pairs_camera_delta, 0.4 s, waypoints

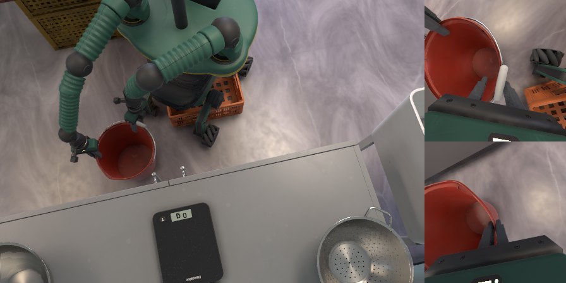R -544 67 1664, 17 38 91, -98 15 12, 8. L -355 -76 1671, -10 49 87, 42 -77 48, 44. Camera 1857, -1 -28 -96

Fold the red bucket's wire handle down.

R: position x=-1 y=-1 z=+0 rotation rx=-0.2 ry=-0.1 rz=-0.5 grip=-8 | L: position x=-2 y=+12 z=+21 rotation rx=+0.1 ry=+0.0 rz=-0.1 grip=+15
